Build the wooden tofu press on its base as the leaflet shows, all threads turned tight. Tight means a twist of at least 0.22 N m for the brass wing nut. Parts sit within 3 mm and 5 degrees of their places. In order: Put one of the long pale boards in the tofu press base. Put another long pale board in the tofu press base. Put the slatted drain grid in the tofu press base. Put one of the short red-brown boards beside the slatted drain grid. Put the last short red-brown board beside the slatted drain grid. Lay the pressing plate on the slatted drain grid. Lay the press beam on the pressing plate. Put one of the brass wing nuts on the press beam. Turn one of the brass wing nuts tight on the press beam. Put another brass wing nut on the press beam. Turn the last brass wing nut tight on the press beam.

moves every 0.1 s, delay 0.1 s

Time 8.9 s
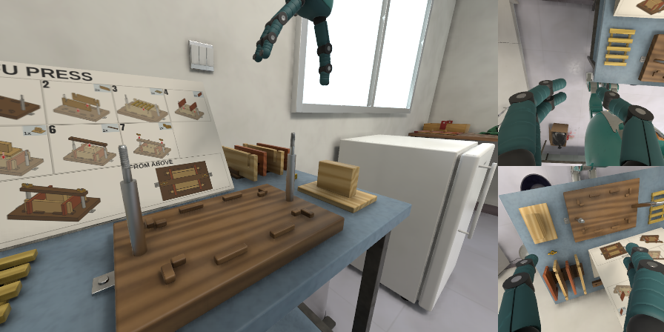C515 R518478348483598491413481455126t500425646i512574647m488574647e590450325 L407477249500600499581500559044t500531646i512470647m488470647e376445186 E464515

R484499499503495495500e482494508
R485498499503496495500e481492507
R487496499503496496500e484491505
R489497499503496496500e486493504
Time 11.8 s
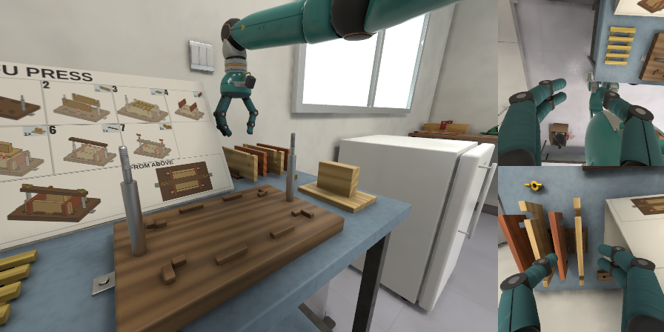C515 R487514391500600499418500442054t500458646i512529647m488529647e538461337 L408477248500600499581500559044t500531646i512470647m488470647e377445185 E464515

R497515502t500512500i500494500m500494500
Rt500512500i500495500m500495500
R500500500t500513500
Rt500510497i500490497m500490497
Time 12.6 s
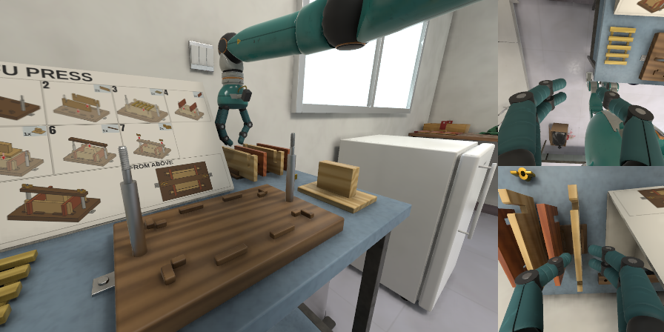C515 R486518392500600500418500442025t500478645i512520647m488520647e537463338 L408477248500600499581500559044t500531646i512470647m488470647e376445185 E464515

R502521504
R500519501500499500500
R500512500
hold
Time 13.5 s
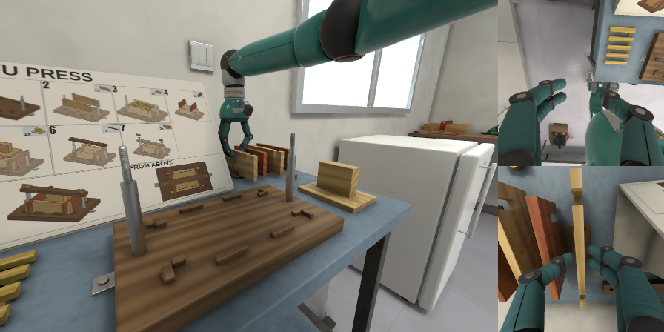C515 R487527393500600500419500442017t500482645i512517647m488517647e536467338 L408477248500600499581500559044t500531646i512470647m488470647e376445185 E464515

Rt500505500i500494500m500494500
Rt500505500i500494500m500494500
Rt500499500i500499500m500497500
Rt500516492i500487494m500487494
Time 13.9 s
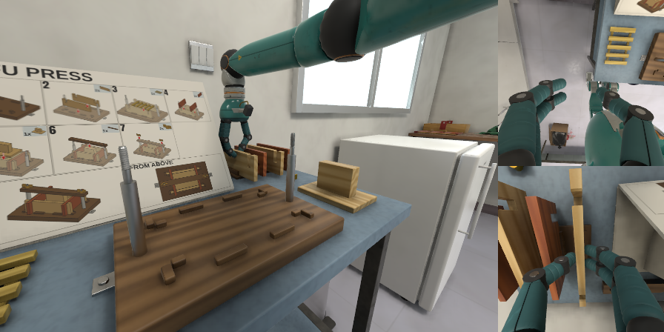C515 R487527393500600500419500442009t500485646i512512648m488512648e536467338 L408477248500600499581500559044t500531646i512470647m488470647e376445185 E464515

Rt500531481i500475487m500476487
Rt500540470i500467479m500468479
Rt500539471i500468480
Rt500538472m500468480
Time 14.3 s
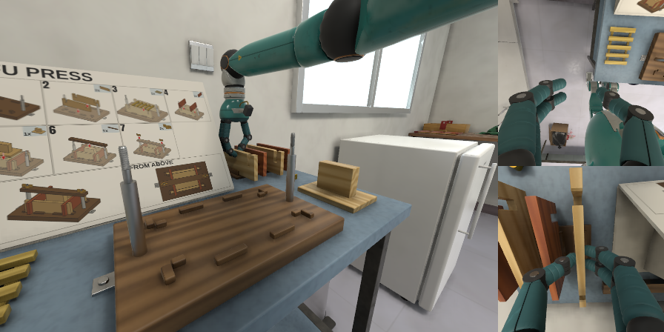C515 R487527393500600500419500442005t500488644i512510646m488510646e536467338 L408477248500600499581500559044t500531646i512470647m488470647e376445185 E464515

hold
hold
R501485500
R501471499
R504463496500498499500
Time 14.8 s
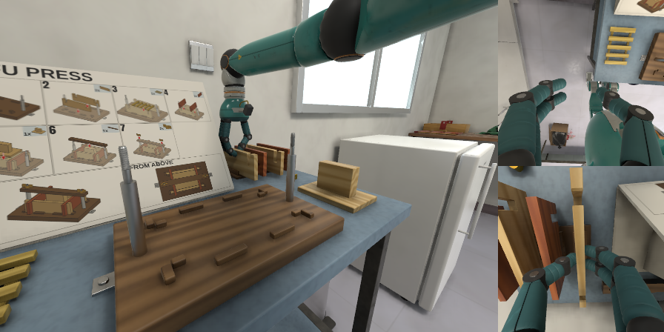C515 R487525393500600500419500442005t500488644i512510646m488510646e537466338 L408477248500600499581500559044t500531646i512470647m488470647e376445185 E464515

R507464491500495499500
R515465484500491500500
R522468477499487500500e540479499
R530474469498483499500e548482496
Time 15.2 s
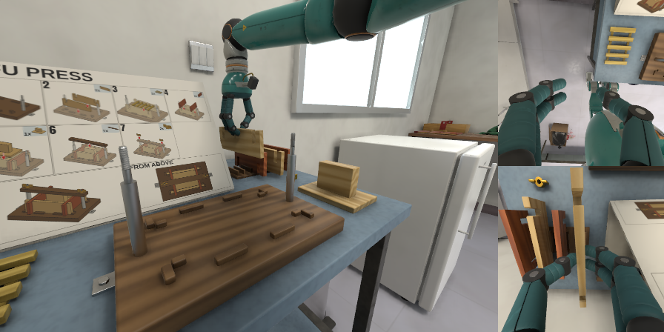C515 R490509389500600500423500436005t500488644i512510646m488510646e544458338 L408477248500600499581500559044t500531646i512470647m488470647e377445185 E464515

R534479463498479498500
R536484460497478498500
R535485459497477499500
R531484457497476499500
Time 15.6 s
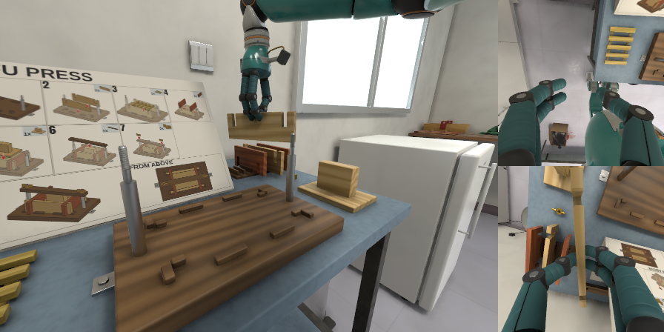C515 R504499374503600499445500417005t500488644i512510646m488510646e565452335 L408477248500600499581500559044t500531646i512470647m488470647e376445185 E464515

R526483454498475498500
R518482451498474498500
R510482449498474498500
R500482448498474498500
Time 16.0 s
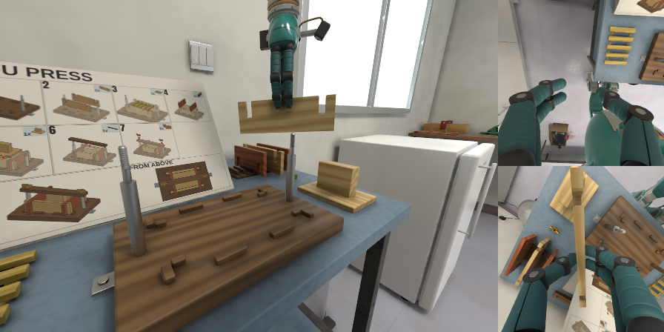C515 R516492355505600498479500402005t500488644i512510646m488510646e581448329 L408477248500600499581500559044t500531646i512470647m488470647e376445185 E464515

R491482448498474498500
R482484449498475498500e484490504
R477486450498476498500
R474493450498477498500
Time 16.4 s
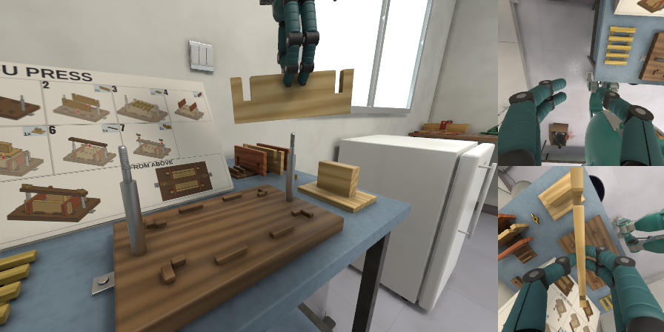C515 R513485333509600500517498401005t500488644i512510646m488510646e580444328 L408477248500600499581500559044t500531646i512470647m488470647e376445186 E464515

R474501452499478498500
R478513460499482498500
R482521469499486499500
R488527479499490499500t500537474i500467480
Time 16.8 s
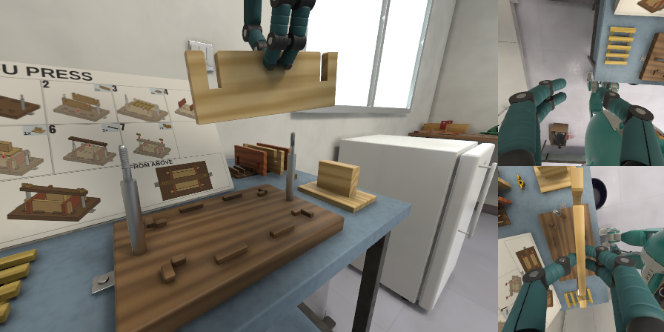C515 R503485313512599502547496412005t500488644i512510646m488510646e566443333 L408477248500600499581500559044t500531646i512470647m488470647e376445186 E464515

R492528486499493500500
R495529491499496500500
R496530494500497500500
R498531496
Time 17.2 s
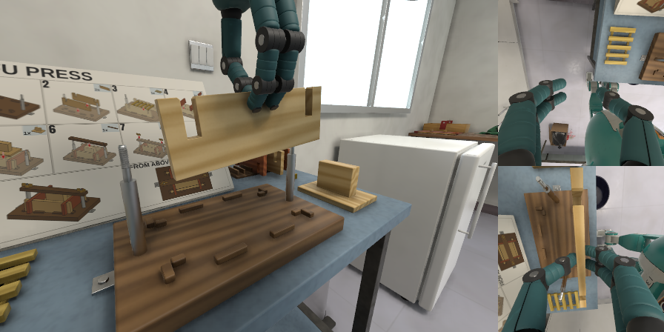C515 R499497305513599503556495418005t500488644i512510646m488510646e559447335 L408477248500600499581500559044t500531646i512470647m488470647e376445186 E464515

R498531497500499500500
R499530498e499511503
R500528499
R500517500
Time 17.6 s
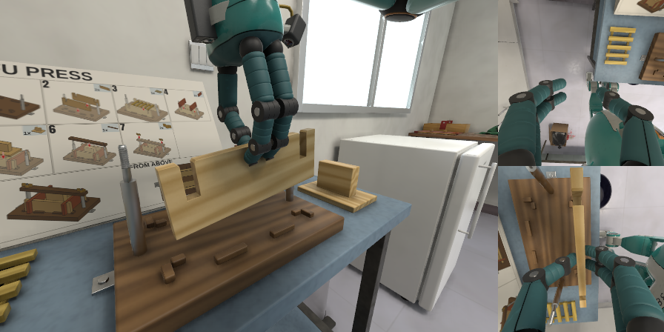C515 R498510304513599503558495419005t500488644i512510646m488510646e557453337 L408477248500600499581500559044t500531646i512470647m488470647e376445186 E464515

hold
hold
hold
hold
R499503502499500500500
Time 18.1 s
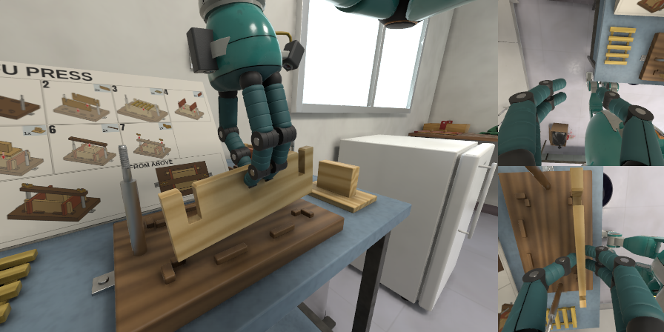C515 R498515304513599503558495419005t500488644i512510646m488510646e557455337 L408477248500600499581500559044t500531646i512470647m488470647e376445186 E464515

R498506503498499500500
R498507502
R499505501
R500504500
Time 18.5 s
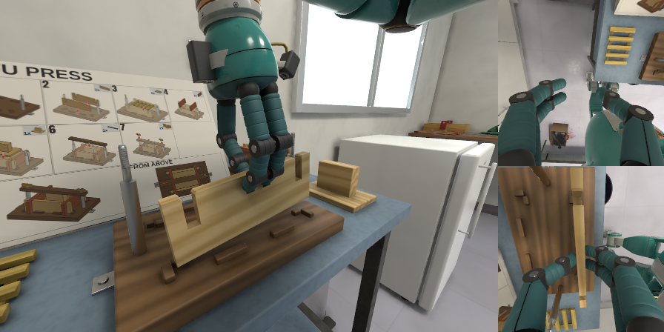C515 R498517305513599501559493419005t500488644i512510646m488510646e557457337 L408477248500600499581500559044t500531646i512470647m488470647e376445185 E464515

R499503500
R498502502
R497501504
R499503504499500500500m500467479
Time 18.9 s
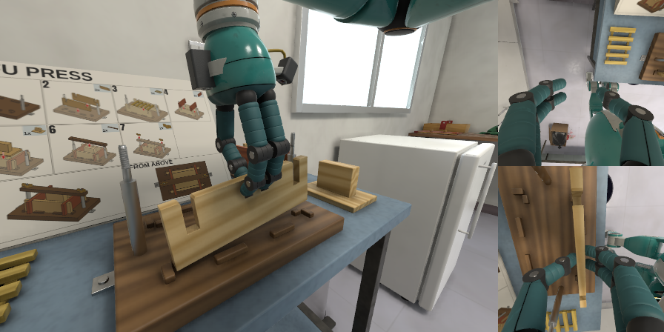C515 R497518305513599501559493419005t500488644i512510646m488510646e556458338 L408477248500600499581500559044t500531646i512470647m488470647e376445186 E464515

R501505502499500501500
R502505502498500503500
R503505501498501504500
R503505500498501504500
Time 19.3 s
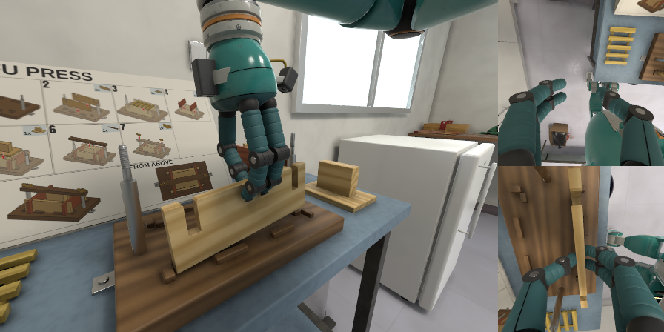C515 R498520306510599499559493420005t500488644i512510646m488510646e559459337 L408477248500600499581500559044t500531646i512470647m488470647e376445186 E464515

R502504500498501503500
R500502498
R499501496499501501500
R500502495499503501500
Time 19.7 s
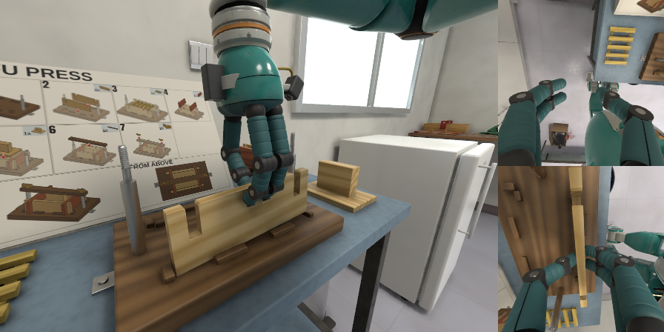C515 R498522306507600496559493419004t500488644i512510646m488510646e563459337 L408477248500600499581500559044t500531646i512470647m488470647e376445186 E464515

R502503495499504501500
R502504497499503502500
R501503499499501502500
R500503501498498501500
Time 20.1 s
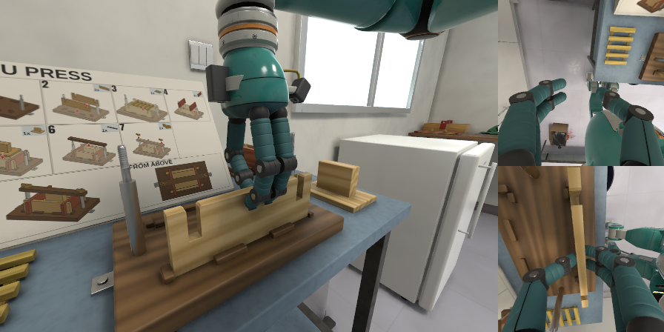C515 R499522305504600495555494417004t500488644i512510646m488510646e564460337 L408477248500600499581500559044t500531646i512470647m488470647e376445185 E464515

R499503503499497501500
R499502503499498501500
R500502502500498500500
R500502502
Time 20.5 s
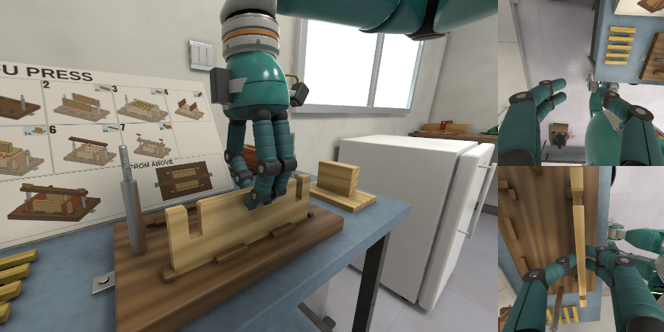C515 R499523306503600494558493419004t500488644i512510646m488510646e566460336 L408477248500600499581500559044t500531646i512470647m488470647e376445186 E464515

hold
Rt500536475i500467479
R500502501500500500500
Rt500529483i500474485m500474485
Rt500511495i500490496m500490496
Rt500499500i500501500m500501500
Rt500498500i500502500m500502500
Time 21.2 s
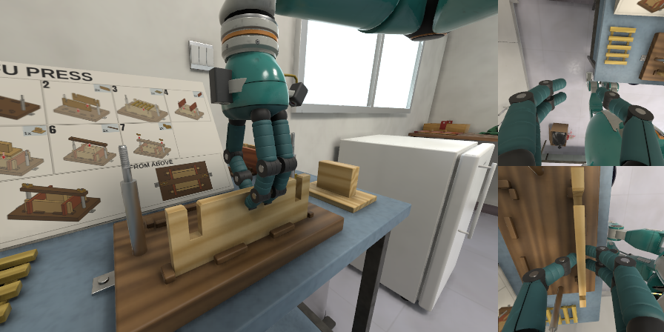C515 R499523306503600494559493419006t500488644i512511646m488511647e566460336 L408477248500600499581500559044t500531646i512470647m488470647e376445186 E464515

Rt500497500i500502500m500503500
Rt500496500i500503500m500503500
Rt500491501i500509500m500508500
Rt500493501i500507500
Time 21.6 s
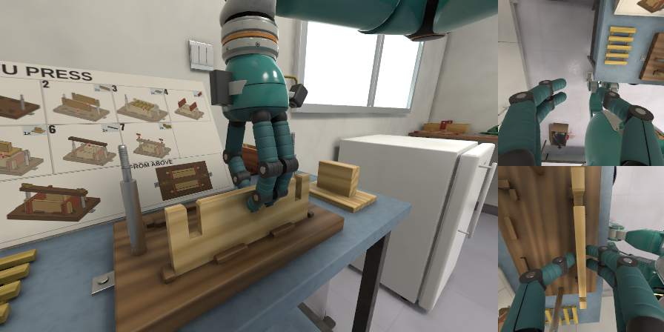C515 R499523306503600494559493419014t500483644i512515647m488514647e566460336 L408477248500600499581500559044t500531646i512470647m488470647e376445186 E464515

Rt500497501
hold
R500497500
R500483501t500499500
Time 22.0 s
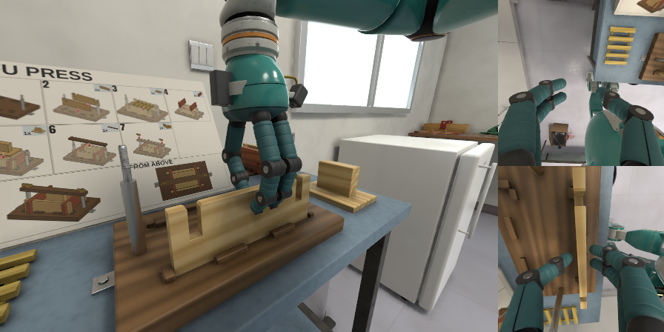C515 R499523306503600494559493419025t500478645i512521647m488521647e566460336 L408477248500600499581500559044t500531646i512470647m488470647e376445186 E464515

R501469504500498500500t500499500
R501465518500492500500
R503469534500485500500
R504479546500480501500
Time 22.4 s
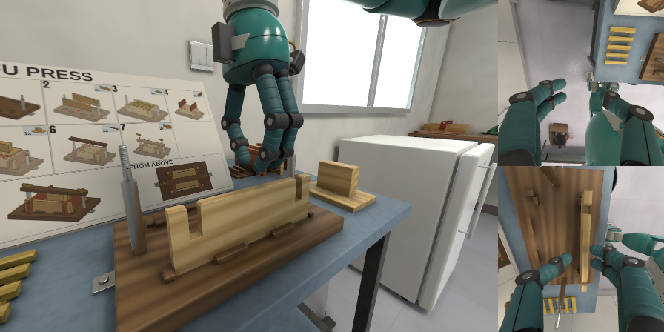C515 R499511312503600494565494424026t500478645i512521647m488521647e568455335 L408477248500600499581500559044t500531646i512470647m488470647e376445186 E464515

R504488552501477501500e510496496
R504494554501475500500
R504495555501475501500
R504498555501475501500
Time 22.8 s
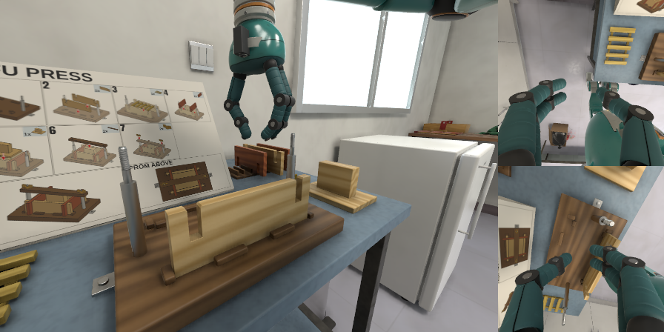C515 R501506334504600496587495451026t500478645i512521647m488521647e572454334 L408477248500600499581500559044t500531646i512470647m488470647e377445185 E464515

R504501554501475501500
R504504554501474501500
R504506554501474501500
R503509554501475501500
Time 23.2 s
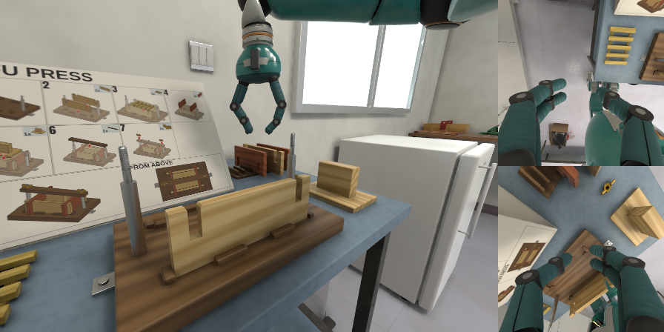C515 R503506358503600497599497486026t500478645i512521647m488521647e571457335 L408477248500600499581500559044t500531646i512470647m488470647e377445185 E464515

R503511554501475501500
R503512553501475501500
R503513553501476501500
R503513550502477502500
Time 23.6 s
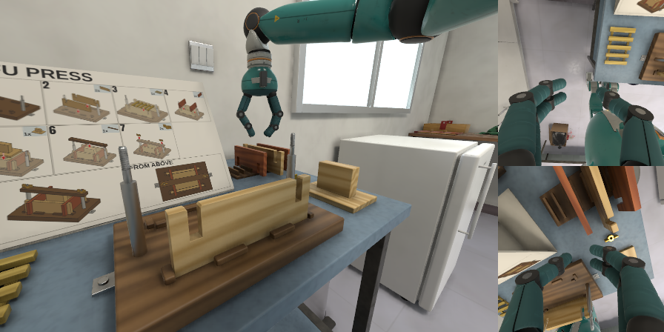C515 R504511381502600498597499522026t500478645i512521647m488521647e563461337 L408477248500600499581500559044t500531646i512470647m488470647e376445185 E464515

R502513547502478502500
R501511539501482501500
R500508529501487500500
R500506523501489500500
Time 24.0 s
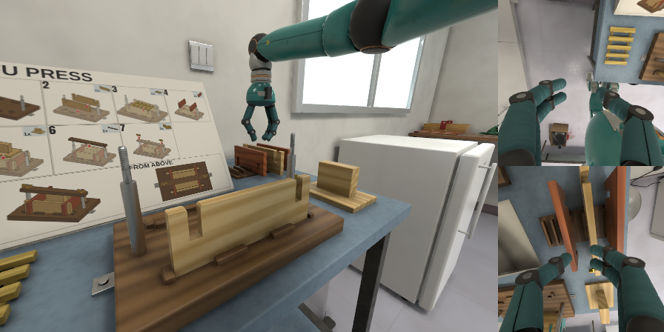C515 R505516399500600498587501549026t500478645i512521647m488521647e548464338 L408477248500600499581500559044t500531646i512470647m488470647e376445185 E464515

R500506519501490500500
R500504511
hold
R500499501501500500500
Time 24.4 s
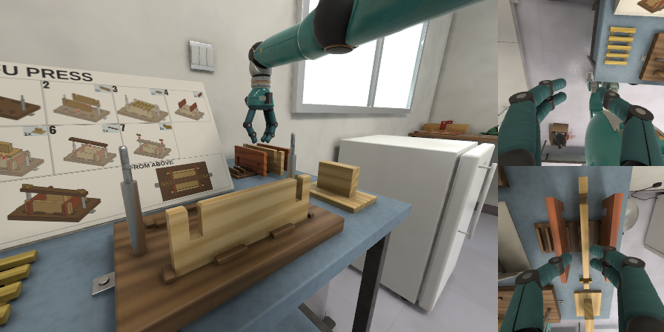C515 R506518406500600499582501558026t500478645i512521647m488521647e533464337 L408477248500600499581500559044t500531646i512470647m488470647e377445185 E464515

hold
hold
R501509504
R503518506e476507495
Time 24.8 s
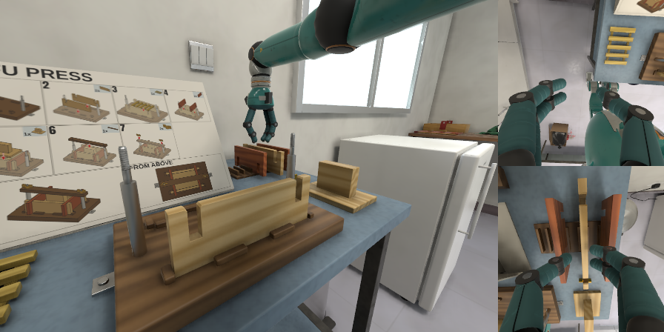C515 R506518406500600500581500558026t500478645i512521647m488521647e534464337 L408477248500600499581500559044t500531646i512470647m488470647e376445185 E464515

R502521504500499500500e481509496
R501517502e500509499
R501511500
hold
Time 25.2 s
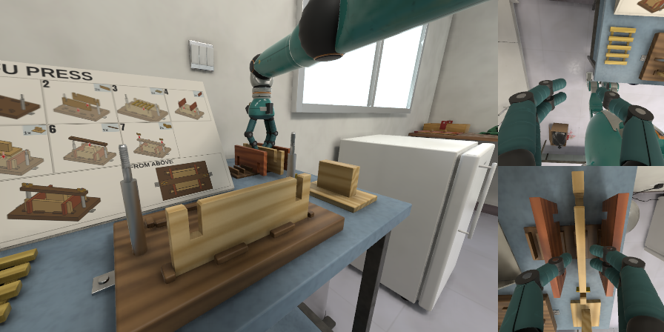C515 R506526407500600500581500559026t500478645i512521647m488521647e528467336 L408477248500600499581500559044t500531646i512470647m488470647e376445186 E464515

hold
Rt500504500i500496500m500495500
Ri500495500
Rt500505500i500495500m500495500
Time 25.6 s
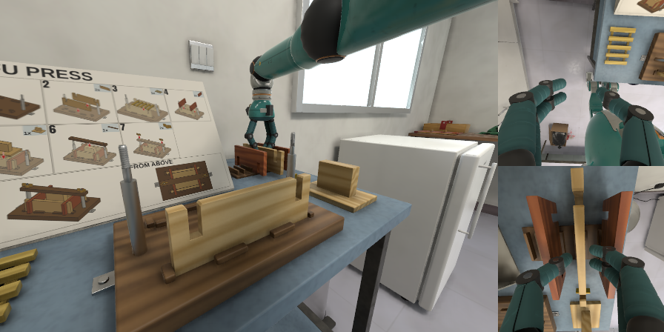C515 R506526408500600500581500559022t500479645i512519647m488519647e528468336 L408477248500600499581500559044t500531646i512470647m488470647e376445186 E464515

Rt500505500i500495500m500495500
Rt500504500i500495500m500495500
Rt500505500i500495500m500495500
Rt500504500i500494500m500494500
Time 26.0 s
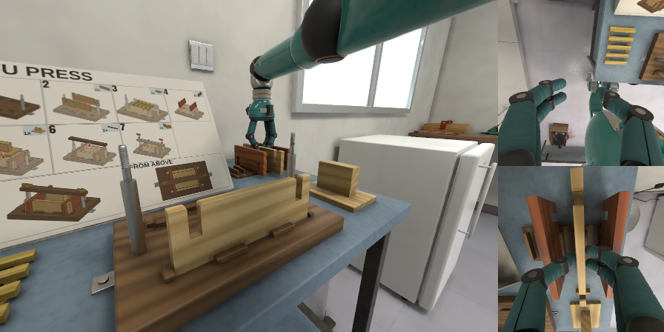C515 R507526408500600500581500559011t500485645i512513647m488513647e528468336 L408477248500600499581500559044t500531646i512470647m488470647e376445186 E464515

Rt500499500i500499500m500497500
Rt500516492i500487494m500487494
Rt500531481i500476487m500476487
Rt500540470i500468480m500468480
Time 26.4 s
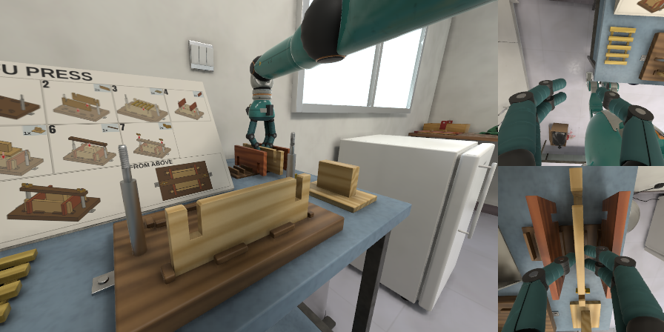C515 R507526408500600500581500559006t500487645i512510646m488510646e528468336 L408477248500600499581500559044t500531646i512470647m488470647e376445186 E464515

Rt500539471
Rt500538472i500468481m500468480
Rt500537473
hold
hold
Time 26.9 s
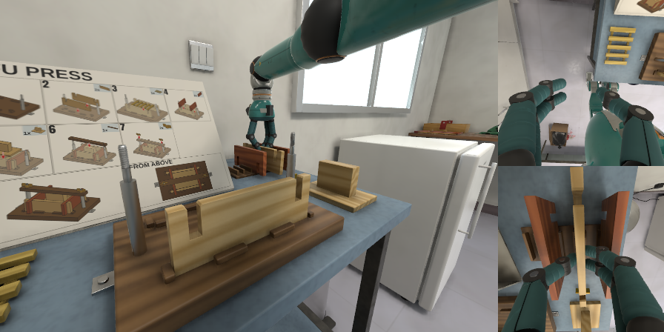C515 R507526408500600500581500559005t500488644i512510646m488510646e528468336 L408477248500600499581500559044t500531646i512470647m488470647e376445186 E464515

hold
R499485500e491491496
R499469499500501500500e494483497
R497462496500503500500e517479502
R498464492500505500500e534481505
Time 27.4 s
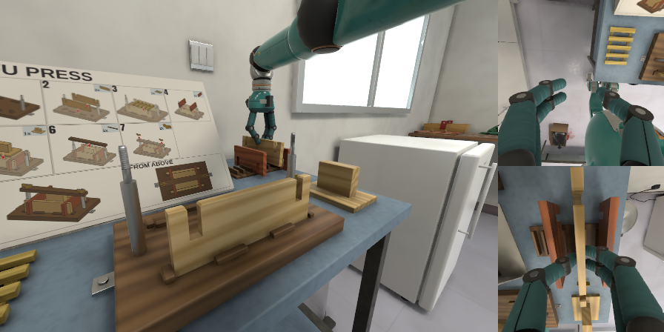C515 R506516407500600500582500557005t500488644i512510646m488510646e530462336 L408477248500600499581500559044t500531646i512470647m488470647e377445186 E464515

R497467485500509500500
R494469480501512500500
R491474473501515500500
R487474464502520500500
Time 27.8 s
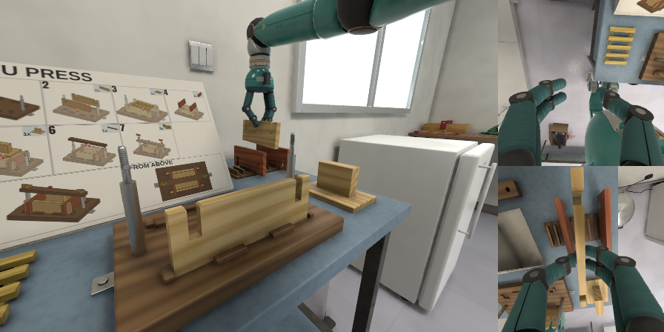C515 R504504400500600501589499545005t500488644i512510646m488510646e542457338 L408477248500600499581500559044t500531646i512470647m488470647e376445185 E464515

R485476456502525500500
R484479450501528500500
R482484448501530500500
R481492446502531499500
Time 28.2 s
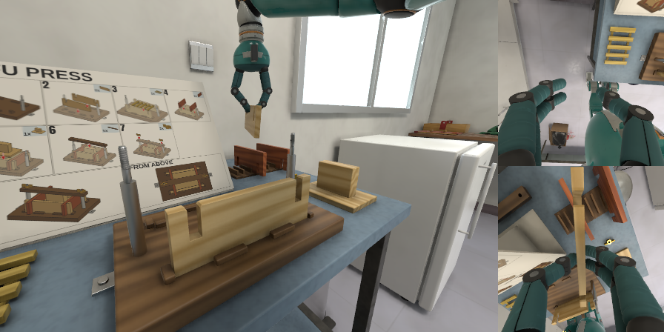C515 R498494381502600504600498509005t500488644i512510646m488510646e555452337 L408477248500600499581500559044t500531646i512470647m488470647e376445185 E464515

R481500446501531499500
R482508447501530499500e500495499
R482515448501530499500
R482522450501529499500
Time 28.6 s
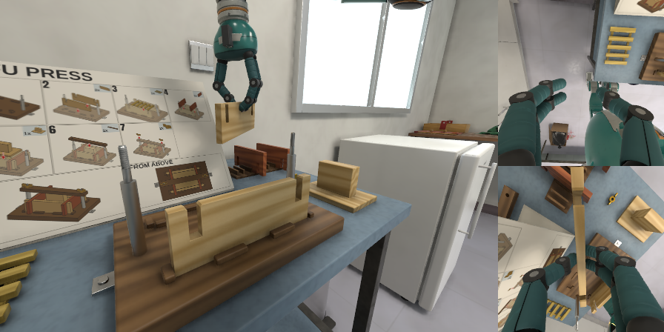C515 R491495358506600506593497464005t500488644i512510646m488510646e558449336 L408477248500600499581500559044t500531646i512470647m488470647e376445186 E464515

R483527452500528499500
R484530454500527498500
R485530457500525498500
R487527465501521499500
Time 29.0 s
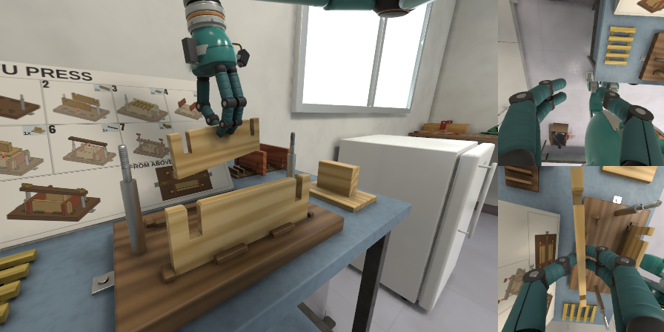C515 R484507337511599504572495430005t500488644i512510646m488510646e553451337 L408477248500600499581500559044t500531646i512470647m488470647e376445186 E464515

R491522475501515500500
R496512488500508500500t500537474i500468480m500467479
R499504497
R500500500
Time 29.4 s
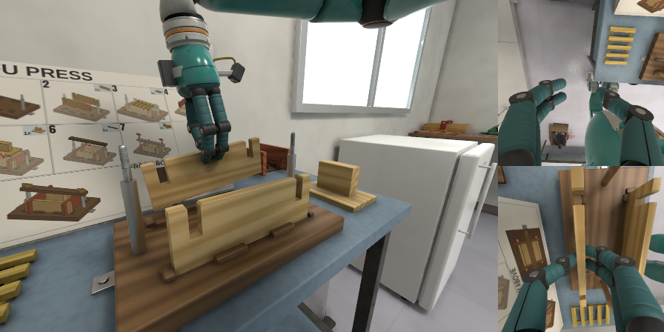C515 R481515328512599503557496418005t500488644i512510646m488510646e547455338 L408477248500600499581500559044t500531646i512470647m488470647e376445186 E464515

hold
R500500500499500500500
R500504500497499499500
R500507500496499498500
R500507500
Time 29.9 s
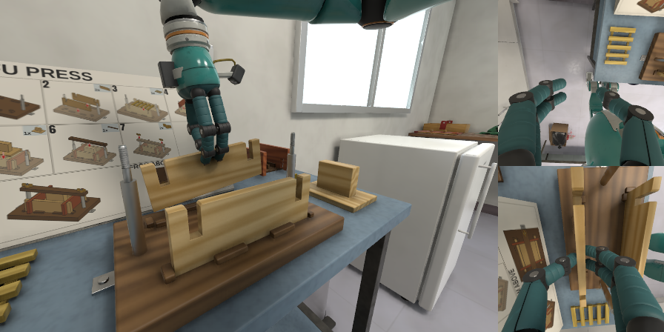C515 R481516328513599501558493419005t500488644i512510646m488510646e547456338 L408477248500600499581500559044t500531646i512470647m488470647e376445186 E464515

R500506500
R501505500
R501503500
R502501498
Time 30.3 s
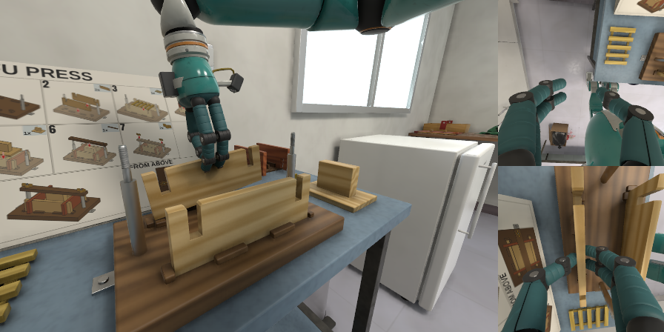C515 R481518328514599499558491419005t500488644i512510646m488510646e546457338 L408477248500600499581500559044t500531646i512470647m488470647e376445186 E464515

R503501496
R502503498499500501500
R502505500498500502500
R502506502498500503500
